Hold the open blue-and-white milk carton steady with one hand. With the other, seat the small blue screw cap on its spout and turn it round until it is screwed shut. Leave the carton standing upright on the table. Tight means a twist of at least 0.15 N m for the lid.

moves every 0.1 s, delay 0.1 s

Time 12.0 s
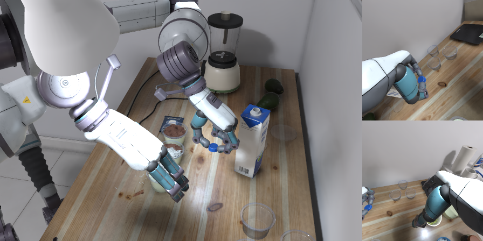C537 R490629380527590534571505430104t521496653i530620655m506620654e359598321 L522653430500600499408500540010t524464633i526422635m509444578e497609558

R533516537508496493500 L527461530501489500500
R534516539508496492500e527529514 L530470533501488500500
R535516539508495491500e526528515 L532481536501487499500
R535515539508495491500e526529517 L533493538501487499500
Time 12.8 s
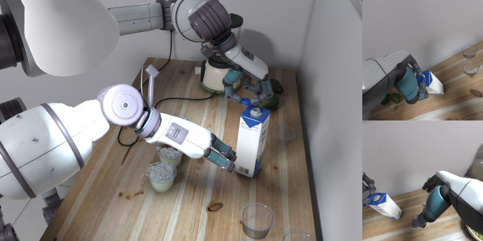C537 R517641412538574556581504441104t521496653i530620655m506620654e381621335 L546640458499600500400499509010t524464633i526422635m509444578e488618568

R535517539509496492500e526522525 L515504516500494499500
R535518540508496492500e526501522 L507502508
R534518538507497492500e526496522 L503501503
R529519536505498494500e524507525
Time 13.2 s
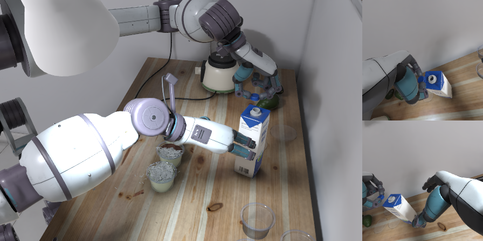C537 R532648429541563566584502446104t521496653i530620655m506620654e391624345 L552641464500600500400500501010t524464633i526422635m509444578e487620569

R524520532504499496500e521519526 L500500500
R517516524
R510512515501500499500
R504504506
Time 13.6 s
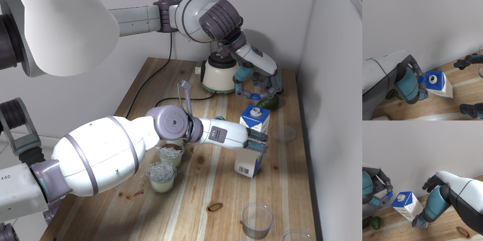C537 R540655441542558570585501448104t521496653i530620655m506620654e398630354 L552641464500600500400500501010t524464633i526422635m509444578e487620569

R501502502
hold
hold
hold
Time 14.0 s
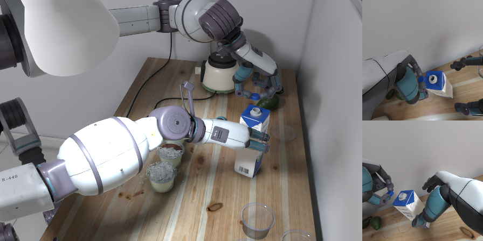C537 R541655442542557570585501448104t521496653i530620655m506620654e398631354 L552641464500600500400500501010t524464633i526422635m509444578e487620569

hold
hold
R504503504t500503500i500497500m500496500 L500500499500498500500
R508508510t500505500i500496500m500495500 L500501498500495500500
R513514518i500496500m500495500 L500501498500494500500
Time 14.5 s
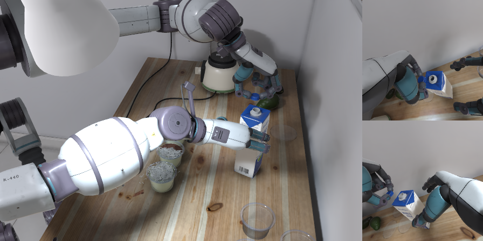C537 R542657443542557570585501448099t522498653i530617655m506617654e400632356 L552641464500600500400500498010t524464633i526422635m509444578e487619569

R516518523t500504500i500496500m500495500e515511523 L499502499500494500500
R517521526t500504500i500496500m500495500e516511526 L499501499501494500500
R516521526t500504500i500496500m500495500e515512527 L499501498501493500500
R512516520t500504500i500496500m500495500e511511522 L500501497500493500500
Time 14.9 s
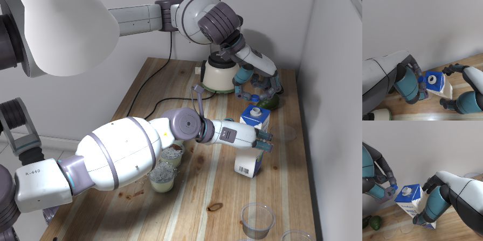C537 R549664453542557570586501448088t522503653i530612655m506611654e406636366 L551642463500600500401500490010t524464633i526422635m509444578e489617567

R508512514t500504500i500496500m500495500e507509516 L499502498500493500500
R504506507t500504500i500496500m500495500e504505508 L499501498500493500500
R502502503t500504500i500496500m500495500e502502504 L499501498500494500500
Rt500504500i500496500m500495500 L499501498500494500500
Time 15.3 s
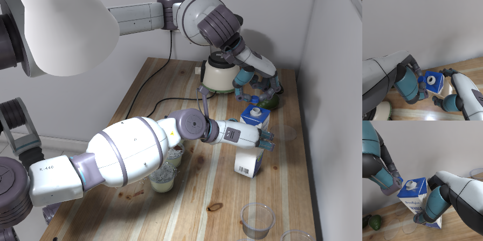C537 R551668457542557570585501448078t522508653i530607655m506605654e408638370 L551642462500600500402500480010t524464633i526422635m509444578e491615565

Rt500504500i500495500m500495500 L499501498501493500500
Rt500504500i500496500m500495500 L499501498501493500500
Rt500504500i500495500m500495500 L500501498500493500500
Rt500504500i500495500m499500500 L500502498500494500500
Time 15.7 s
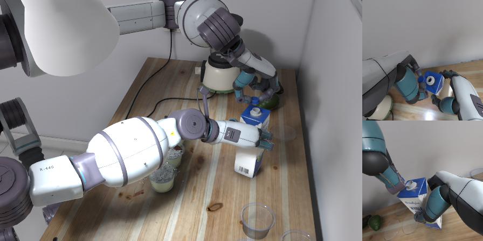C537 R551668457542557570585501448068t522513653i529602655m506600655e408638371 L551643462500600500404500471010t524464633i526422635m509444578e493613563

Rt500504500i500495500m500501500 L499502498500494500500t502493498
Rt499500500i501500500m500499500 L499501498500494500500
Rt500505500i500497500m500497500 L499500498500495500500
Rt500510499i500493499m500495499 L500500499500497500500
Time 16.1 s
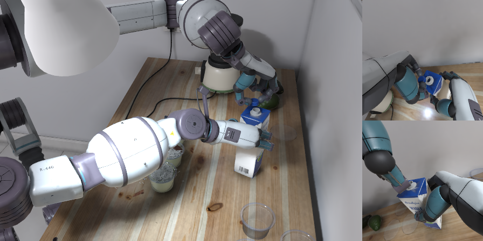C537 R551668457543557570585501448066t521514653i530600655m506600655e408638371 L550643461500600500407500463011t525464633i526423635m509444578e495611561

Rt501514499i500490499m500494499
hold
Rt501514499i500489499m500493499
hold
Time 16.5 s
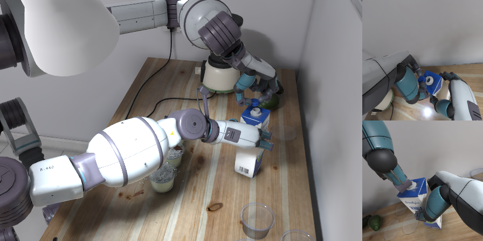C537 R551668457542557570585501448062t522516653i530598655m506599655e408638371 L551643461500600500407500462011t525464633i526423635m509444578e495610560

hold
hold
L499500497501500497500
L499501494502500495500
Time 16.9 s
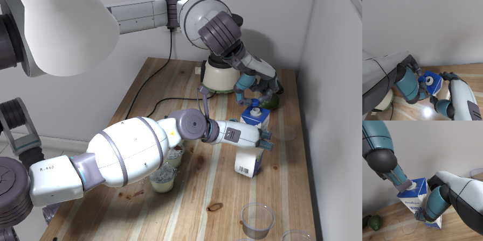C537 R551668457543557570585500448062t522516653i530598655m506598655e408638371 L551643461501600500407501462011t525464633i526423635m509444578e495610560

L500503492504500492500
L501504492504500492500
L501504493503500492500
L500503495502500494500
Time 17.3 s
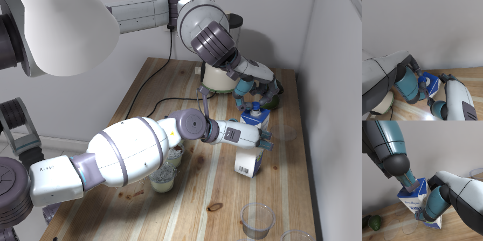C537 R551668457542557570585501448062t522516653i530598655m506598655e408638371 L551645458512599505408513462011t525464633i526423635m509444578e497608557

L499504498
L500503499
L502503500
L503501501500500501500
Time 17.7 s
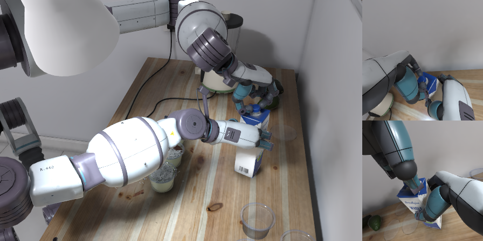C537 R551668457542557570585500448062t522516653i530598655m506598655e408638371 L552646457515599506409516463011t525464633i526423635m509444578e498607557

L502501501498500505500
L502502501496500509500
L501503501495500510500
L501503500496500509500
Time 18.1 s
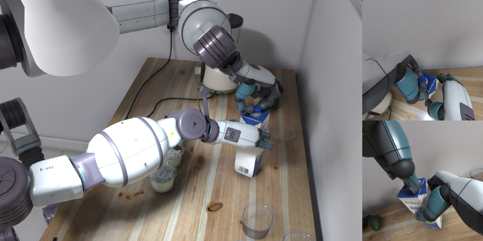C537 R551668457542557570585501448062t522516653i530598655m506598655e408638371 L552647457505600502408505462010t525464633i526423635m509444578e497608558

L500502500t499494498i501506497
Lt499497499i501504498
Lt500496499i501505498
Lt500495499i501506498
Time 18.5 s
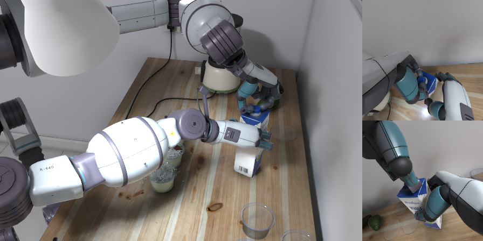C537 R551668457542557570585501448062t522516653i530597655m506598655e408638371 L552647457501600500407501462011t525464633i526423635m509444578e497608558

Lt500494498i501507497
L500501500500502501500t500493498i501508497
L500501500500505500500
L500501500500512500500
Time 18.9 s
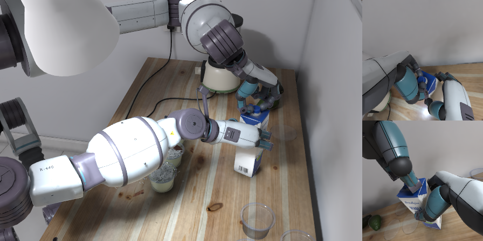C537 R551668457542557570585501448062t522516654i530597655m506598655e408638371 L552647457500600500406500465011t524465633i526423635m509444578e497609559

L500502500500520500500
L501502500500529501500e483518521
R500500500 L501502500499537501500
L501502500499543500500
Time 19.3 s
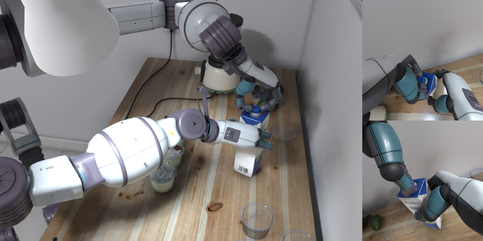C537 R551668457542557570585501448062t522515654i530597655m506598655e408638371 L552647457500600501400500501011t524465633i526423635m509444578e491615566

L501502500499547500500
L502502500499548500500e480519518
L502502500498547501500
L502502500498546501500
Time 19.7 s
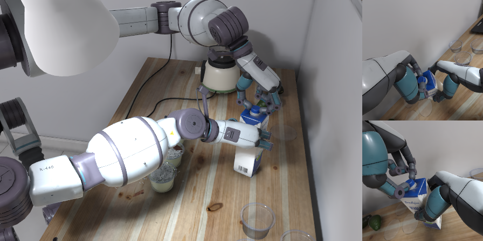C537 R551668457542557570585501448062t522516654i530597655m506597655e408638371 L552647457500600501421499561011t524465633i526423635m509444578e483623572

L502502499498545501500
L502502499499542500500
L502502499499536500500
R500500499 L501502499499527501500
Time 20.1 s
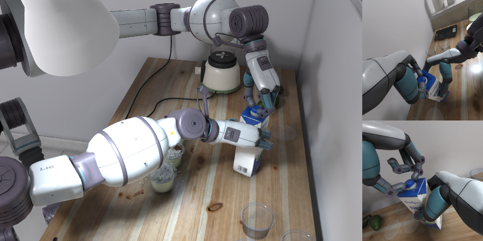C537 R551668457542557570585501448062t523516654i530597655m506597655e408638371 L553647457501600500466500594011t525465633i526423635m509444578e484624571

Rt499515498i500491499 L501502499500518501500
L501502500500511501500e505494496
hold
hold
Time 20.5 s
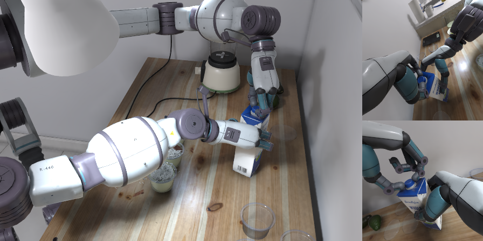C537 R551668457542557570585501448061t523516653i530597655m506597654e408638371 L553647457500600500484500599011t525465633i526423635m509444578e486622570

hold
Lt500496498i501504498
Lt500499500i500501500
Lt500501500i500499500
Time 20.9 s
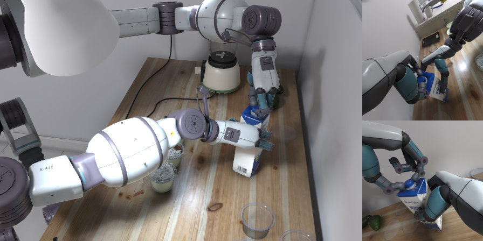C537 R551667457542557570585501448061t523516653i530597655m506597654e408638371 L553647457500600500484500599011t525465633i526423635m509444578e486622569

Rt498515498
Lt500502500i500499500
Li500499500
Lt500506501i499495500
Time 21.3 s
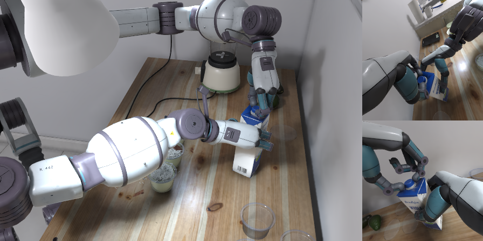C537 R551667457542557570585501448061t522516653i530597655m506597654e408638370 L553648457500600500484500599014t525467633i526421635m509444578e486622569

Lt499509501i498489500m500501506
Lt499509499i498489500m500502509
Lt499503499i499493500m500501510
Lm500500507
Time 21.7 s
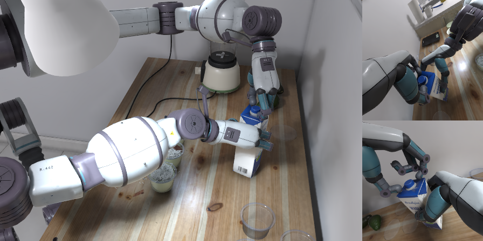C537 R551667457542557570585501448061t521515653i530597655m506597654e408638370 L553648457500600500484500599028t524476633i525410635m509446587e486622569

Lt500498500m500500505
L500498500m500500503
L499495500m500500502
L499492500
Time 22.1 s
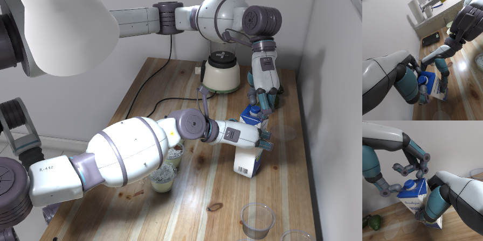C537 R551667457542557570585501448061t521515653i530597655m506597654e408638370 L553647457500600500484500599026t524474633i525409635m509446592e486622569

L498488501
L498487501
L498488501
L499492501
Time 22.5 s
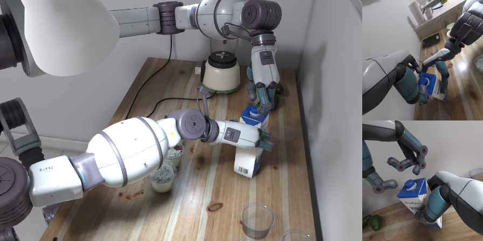C537 R551667457542557570585501448061t521516653i530597655m506598654e408638370 L552642457500600500484500599026t524474633i525409635m509446592e487622569

hold
Rt501515499m501495499 L500499500
hold
hold
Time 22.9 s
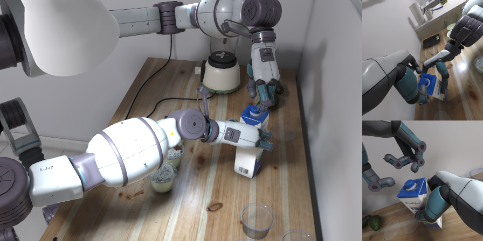C537 R551667457542557570585501448061t521516653i530597655m506598654e408638370 L552641457500600500484500599026t524474633i525409635m509446592e487622569

hold
Lt501502504i500497505m500500504
Lt501511514i501485516m499495524
Lt500524519i503472519m498469551
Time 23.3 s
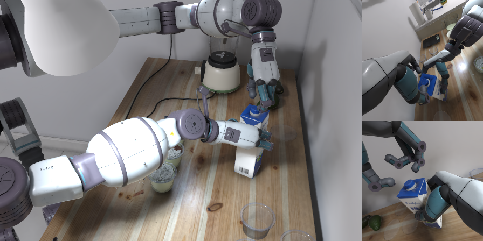C537 R551667457542557570585501448061t521516653i530597655m506598654e408638370 L552641457500600500484500599029t524476636i524406639m509446596e487622569

Rt502514499i499491499 Lt500532514i505470511m500440553
Lt499526505i507480502m502432533
Lt497514499i506491499m502462510
Lt497506499m501479501
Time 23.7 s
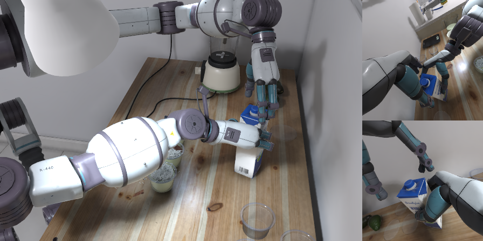C537 R551667457543557570585500448062t521516653i530597655m506598654e408638370 L552641457500600500484500599115t523511653i532371654m509378655e487622569

Lt498503499i502499500
Lt499499500i501501500m500499499
L500500500500498500500t500491501i500507501m500507499
L500500500500494500500t500488501i500510501m500511500
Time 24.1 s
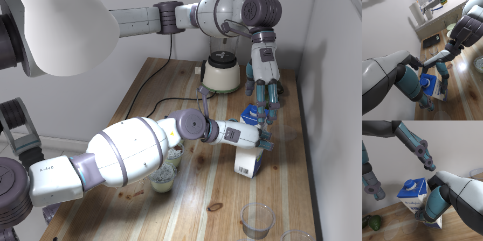C537 R551668457543557570585500448062t521516653i529597655m506598654e408638370 L552641457500600500483500599115t521510653i533374654m509375654e487622569

L500500500500487500500t500487500i500511500m500511500
L500501500500479500500t500489500i500510500m500511500e493503507
Rt503515499 L500501500501470499500t500489500i500510500m500511500
L499501500501461499500t500489500i500510500m500511500
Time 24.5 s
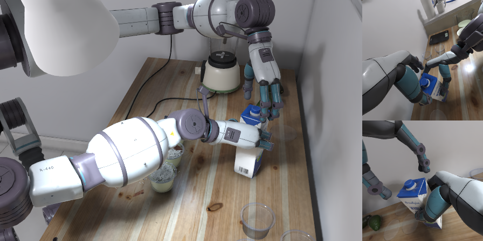C537 R551668457542557570585500448062t521516653i529597655m506598654e408638370 L552642457500600500457500590085t522494653i533388655m509389654e485623571

L499501500500456499500t500489500i500511500m500511500
L499501499500454499500t500489500i500511500m501511500
L500501499501453499500t500489500i500511500m501510500
L500500499501452499500t500491500i500511500m500510500e516479487
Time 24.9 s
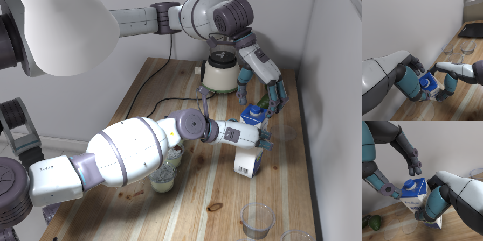C537 R551668457542557570585500448062t522516653i529597655m506598654e408638371 L552642457499600500412500547057t522480653i533402655m509403654e485622571

L500501499501452499500t500492500i500510500m500511500
L500501499501454499500t500492500m500505500
L501500499501458499500t500498500i500505500m500505500
L501500499502464500500t500498500i500504500m500503500
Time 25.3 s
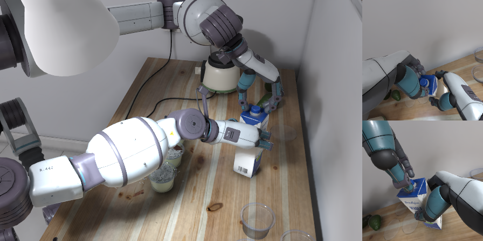C537 R551668457542557570585500448062t522516653i529597655m506598654e408639370 L552642457500600498401500486039t522472653i533412655m509412654e493612563

L500500499502473500500t500497500
L500500500502483500500t500498500
L499501500501491500500t500501500
L500500500501496500500t499500500
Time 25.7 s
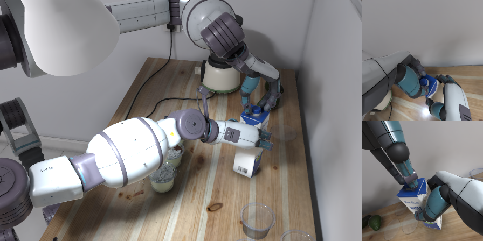C537 R551668457542557570585501448062t523516653i529597655m506598654e408638370 L552642456500600499409500459035t522470653i533415655m509415654e498606556

Lt500495499i500503499m500503499
Lt500499500i500501500m500501500
Lt500498500i500501500m500501500
Lt500501501i500499501m500499501
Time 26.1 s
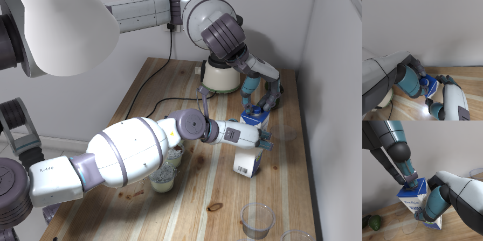C537 R551668457542557570585501448062t523516653i529597655m506598654e408638370 L552642456500600500409501458032t521468653i533416654m509416654e499606556

hold
Li500499500m500499500
Rt500515498m500495499 L500501500
hold
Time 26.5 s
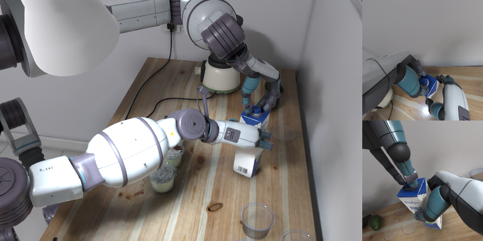C537 R551668457542557570585501448062t523516653i529597655m506598654e408638370 L552642456500600500409500458033t521469654i533415655m509415654e499606556

hold
hold
L499501500t500495500i500504500m500503500
L498502500t500494500i500505500m500505500
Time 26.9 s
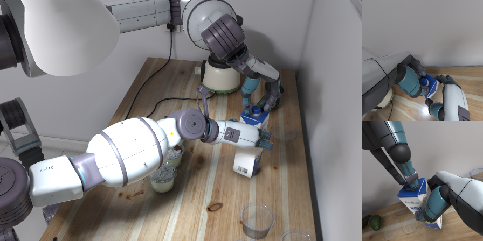C537 R551668457542557570585501448062t522516653i529597655m506598654e408638370 L552643456500600500409500458032t521468654i533416655m509416654e499606556

Lt500494500i500505500m500505500
Lt500495500i500505500m500505500
Lt500495500i500505500m500505500
Lt500500499i500505500m500500499
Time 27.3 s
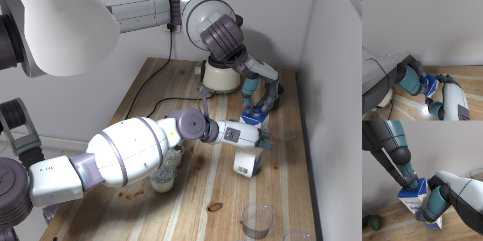C537 R551668457542557570585501448062t522515653i529597655m506598654e408638370 L551643456500600500409500458021t521463654i533422655m509421655e499606556

Lt500492498i500503499m500503499
Lt502479493i499508497m499509496
L500500500500503500500t502474491i498510496m499512495
L500500500500508500500t502476492
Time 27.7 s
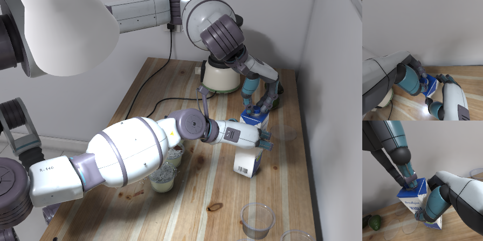C537 R551668457542557570585501448062t522516653i529597655m506598654e408638370 L551643456500600500409500459017t522460653i534424654m509421654e498606556

L500500501500517500500i498510496
L500500501499525501500
L500500501499534501500t502476491i499511496m499512495e479523527
L500500501499541501500t502472490i498513496m499514495
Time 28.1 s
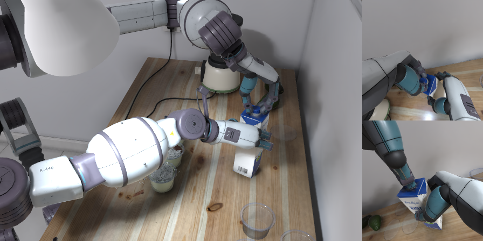C537 R551667457543557570585501448062t522516653i529597655m506598654e408638370 L551643456500600501400500490016t522460653i534424654m508422654e493613563

L500501501499546500500t503469488i498514495m499515493
L500501501498548500500t503468487i497515495m500516493e476525523
L500501501498549500500
L501501501498548501500
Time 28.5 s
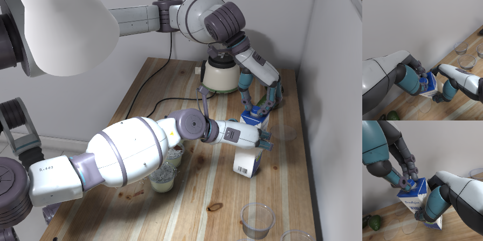C537 R551667457543557570585501448061t522516653i529597655m506598654e408638370 L551643457500600501415500552016t522459653i533424654m509422654e485622571

L501501501498547501500
L502501501499545501500
L501501500499540500500e505495496
L501501500499533501500
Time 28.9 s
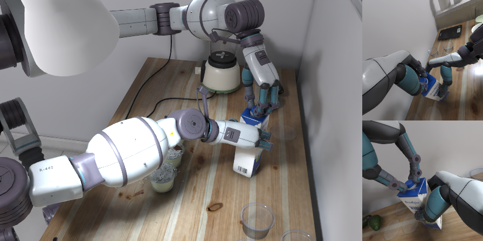C537 R551668457542557570585501448061t522516653i529597655m506598654e408638370 L551643457501600501461500592016t523459653i533424654m509422654e484623572

L501500500499523501500t501468488
L501500500499515501500
hold
hold
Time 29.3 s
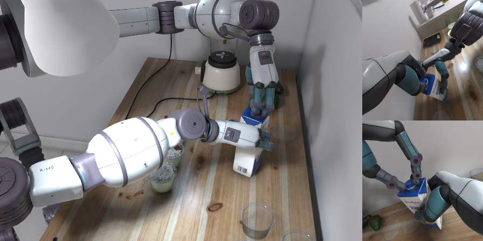C537 R551668457542557570585501448061t522516653i529597655m506598654e408638370 L551643457500600500483501599016t522460653i533424654m509422654e486622570

hold
Lt500482494i499508497m500509497
Lt500498500i500501500m500501500
Lt500501500i500499500m500499500
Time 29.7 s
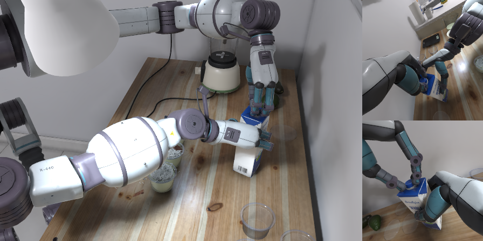C537 R551668457542557570585501448061t522516653i529597655m506598654e408638371 L551643457500600500483500599017t522460653i534424654m509422654e486622570

hold
L500501499501501500500i500499500m500499500
Lt500500499i500499500m500499500
L500501500500500500500t500503500i500495500m500495500
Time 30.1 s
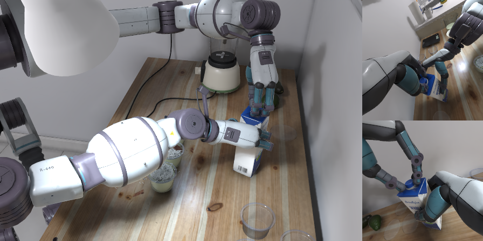C537 R551668457542557570585501448061t522516653i529597655m506598654e408638371 L551643457500600500484500599021t522463653i534423654m509420654e486621570

Lt500508500i500493500m500492500
L500500500t499508500m500494500
Lt499504500m500498500
Lm500502500
